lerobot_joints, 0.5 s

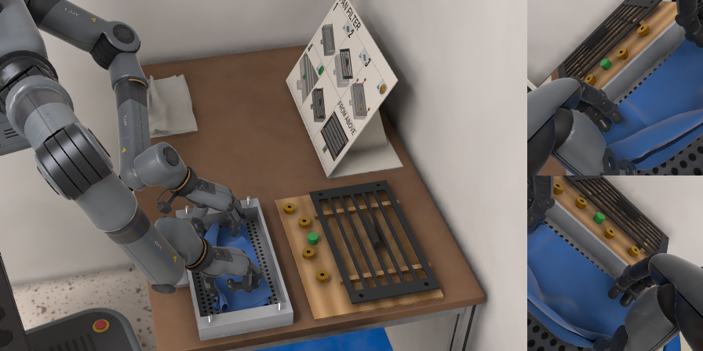R joints 24 111 -92 118 -48 -22 150, 346 -426 47, 3 0 -100, 99 -13 3, 52, tips 17 12 123, 27 80 125, 6 81 125, -13 41 66. L joints 62 -5 -98 82 19 -76 99, 388 -260 43, 4 1 -100, -94 33 -3, 48, tips 17 -15 124, 26 -79 125, 6 -79 125, -15 -77 121. Torso joints 756. Base. Camera -51 -1447 1307, 32 68 -66, 90 -43 -1
{"right_j1.pos": 23.9, "right_j2.pos": 110.8, "right_j3.pos": -91.5, "right_j4.pos": 118.4, "right_j5.pos": -48.4, "right_j6.pos": -22.1, "right_j7.pos": 150.2, "right_grip.pos": 54, "right_thumb_x.pos": 17.0, "right_thumb_y.pos": 12.1, "right_thumb_z.pos": 123.3, "right_index_x.pos": 26.5, "right_index_y.pos": 79.8, "right_index_z.pos": 125.1, "right_middle_x.pos": 5.6, "right_middle_y.pos": 80.9, "right_middle_z.pos": 124.6, "right_ring_x.pos": -13.2, "right_ring_y.pos": 40.7, "right_ring_z.pos": 66.2, "left_j1.pos": 62.3, "left_j2.pos": -4.7, "left_j3.pos": -98.2, "left_j4.pos": 82.0, "left_j5.pos": 19.1, "left_j6.pos": -75.8, "left_j7.pos": 98.6, "left_grip.pos": 50, "left_thumb_x.pos": 16.7, "left_thumb_y.pos": -14.7, "left_thumb_z.pos": 123.9, "left_index_x.pos": 26.5, "left_index_y.pos": -79.0, "left_index_z.pos": 124.6, "left_middle_x.pos": 5.6, "left_middle_y.pos": -79.5, "left_middle_z.pos": 124.7, "left_ring_x.pos": -15.2, "left_ring_y.pos": -76.6, "left_ring_z.pos": 121.2, "t1.pos": 756.4, "forward.pos": 0.0, "left.pos": 0.0, "turn_left.pos": 0.0}

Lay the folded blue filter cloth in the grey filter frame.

{"right_j1.pos": 24.3, "right_j2.pos": 108.7, "right_j3.pos": -90.8, "right_j4.pos": 115.6, "right_j5.pos": -48.0, "right_j6.pos": -20.0, "right_j7.pos": 150.2, "right_grip.pos": 52, "right_thumb_x.pos": 16.8, "right_thumb_y.pos": 13.4, "right_thumb_z.pos": 123.7, "right_index_x.pos": 26.7, "right_index_y.pos": 79.4, "right_index_z.pos": 124.6, "right_middle_x.pos": 5.6, "right_middle_y.pos": 80.7, "right_middle_z.pos": 124.5, "right_ring_x.pos": -13.5, "right_ring_y.pos": 40.1, "right_ring_z.pos": 65.8, "left_j1.pos": 62.1, "left_j2.pos": -5.5, "left_j3.pos": -98.2, "left_j4.pos": 79.0, "left_j5.pos": 19.7, "left_j6.pos": -73.8, "left_j7.pos": 97.7, "left_grip.pos": 52, "left_thumb_x.pos": 16.8, "left_thumb_y.pos": -13.6, "left_thumb_z.pos": 124.0, "left_index_x.pos": 26.5, "left_index_y.pos": -79.7, "left_index_z.pos": 124.6, "left_middle_x.pos": 5.6, "left_middle_y.pos": -80.1, "left_middle_z.pos": 124.7, "left_ring_x.pos": -15.8, "left_ring_y.pos": -80.3, "left_ring_z.pos": 121.2, "t1.pos": 756.4, "forward.pos": 0.0, "left.pos": 0.0, "turn_left.pos": 0.0}
